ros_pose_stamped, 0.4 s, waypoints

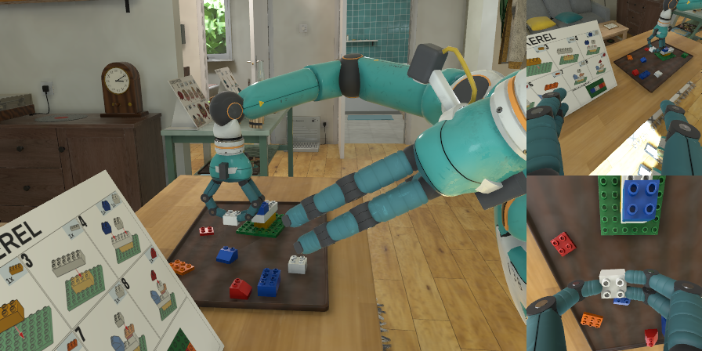R 469 -483 64, -1 -1 -100, -87 49 0, 26, tips 0 -23 129, 12 20 130, -12 20 130. L 427 87 281, 42 -70 -58, -86 -50 -2, 126, tips 0 75 145, 12 -74 147, -12 -74 147. Base. Camera 590 458 423, -19 -94 -27, -98 20 -3
right_pose: {position: {x: 0.4695, y: -0.4832, z: 0.0637}, orientation: {x: 0.505, y: -0.863, z: 0.003, w: 0.005}}
right_gripper: {position: 0.0259}
right_thumb: {thumb_x: 0.0000, thumb_y: -0.0229, thumb_z: 0.1289}
right_index: {index_x: 0.0115, index_y: 0.0201, index_z: 0.1302}
right_middle: {middle_x: -0.0115, middle_y: 0.0200, middle_z: 0.1299}
left_pose: {position: {x: 0.4266, y: 0.0866, z: 0.2806}, orientation: {x: 0.768, y: -0.445, z: 0.403, w: 0.222}}
left_gripper: {position: 0.1261}
left_thumb: {thumb_x: 0.0000, thumb_y: 0.0751, thumb_z: 0.1454}
left_index: {index_x: 0.0115, index_y: -0.0741, index_z: 0.1465}
left_middle: {middle_x: -0.0115, middle_y: -0.0741, middle_z: 0.1465}
base: {forward: 0.0000, left: 0.0000, turn_left: 0.000}

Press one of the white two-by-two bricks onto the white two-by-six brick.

right_pose: {position: {x: 0.3896, y: -0.5703, z: 0.0918}, orientation: {x: 0.492, y: -0.871, z: -0.004, w: 0.006}}
right_gripper: {position: 0.0109}
right_thumb: {thumb_x: 0.0000, thumb_y: -0.0094, thumb_z: 0.1223}
right_index: {index_x: 0.0115, index_y: 0.0081, index_z: 0.1251}
right_middle: {middle_x: -0.0115, middle_y: 0.0091, middle_z: 0.1256}
left_pose: {position: {x: 0.4263, y: 0.0864, z: 0.2806}, orientation: {x: 0.768, y: -0.445, z: 0.403, w: 0.222}}
